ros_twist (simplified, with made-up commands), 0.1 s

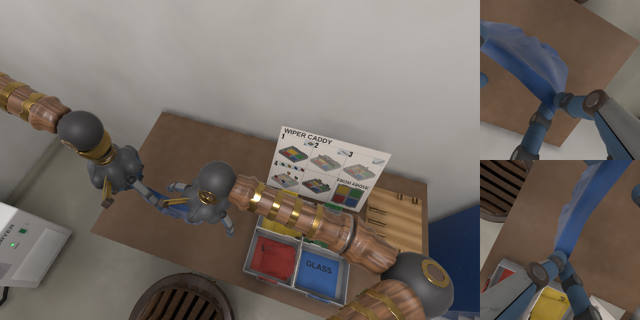R 445 -72 327, -2 26 -96, 97 -25 -9, 0, tips 0 -2 180, 116 0 177, -5 11 183, -115 0 177. L 445 144 378, 0 1 -100, -95 31 0, 0, tips 0 2 176, 115 0 177, 5 -11 180, -116 0 177. Base. Camera 257 -259 1090, 45 15 -88, 31 -95 0

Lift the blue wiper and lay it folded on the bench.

right_twist: {linear: {x: -0.012, y: 0.002, z: 0.006}, angular: {x: -0.24, y: 0.03, z: -0.05}}
right_gripper: {position: 0.000}
right_thumb: {thumb_x: 0.000, thumb_y: 0.000, thumb_z: 0.000}
right_index: {index_x: 0.000, index_y: 0.000, index_z: 0.000}
right_middle: {middle_x: 0.000, middle_y: 0.000, middle_z: 0.000}
right_ring: {ring_x: 0.000, ring_y: 0.000, ring_z: 0.000}
left_twist: {linear: {x: -0.013, y: 0.007, z: -0.026}, angular: {x: 0.00, y: 0.00, z: 0.00}}
left_gripper: {position: 0.000}
left_thumb: {thumb_x: 0.000, thumb_y: 0.000, thumb_z: 0.000}
left_index: {index_x: 0.000, index_y: 0.000, index_z: 0.000}
left_middle: {middle_x: 0.000, middle_y: 0.000, middle_z: 0.000}
left_ring: {ring_x: 0.000, ring_y: 0.000, ring_z: 0.000}
cmd_vel: {linear: {x: 0.000, y: 0.000}, angular: {z: 0.00}}
